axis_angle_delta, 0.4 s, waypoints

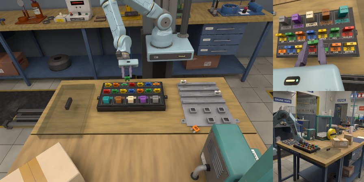R 502 -245 963, 81 4 -59, 7 -100 3, 26. Base. Camera 1219 -158 1485, -75 -3 -66, 0 100 -5

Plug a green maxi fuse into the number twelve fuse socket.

position: -0.4 -2.1 -2.8; rotation: 0.15 -0.80 -0.58 8.8; gripper: 1.6
base: 0.0 0.0 0.0
